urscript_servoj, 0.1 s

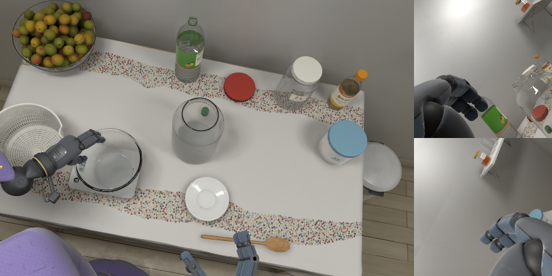R joints 81 30 -44 138 -140 80 -18, 404 -26 1421, 29 95 8, 92 -25 -31, 83, tips 17 -11 104, 26 92 107, 7 92 107. L joints 12 95 -68 142 -48 -70 124, 340 386 1025, 61 9 -79, -78 -12 -62, 65, tips 17 0 105, 26 -81 106, 7 -81 106. Torso joints 438. Camera 307 -28 2046, 29 24 -93, 81 -57 10
servoj([1.4066, 0.5289, -0.7724, 2.4137, -2.4461, 1.3951, -0.3224]) # right
rq_move(0) # right
set_thumb([0.017, -0.011, 0.104]) # right
set_index([0.026, 0.092, 0.107]) # right
set_middle([0.007, 0.092, 0.107]) # right
servoj([0.2017, 1.6586, -1.1948, 2.4859, -0.8316, -1.2141, 2.1665]) # left
rq_move(54) # left
set_thumb([0.017, 0.000, 0.105]) # left
set_index([0.026, -0.081, 0.106]) # left
set_middle([0.007, -0.081, 0.106]) # left
set_torso([0.438])

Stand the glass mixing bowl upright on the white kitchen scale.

halt
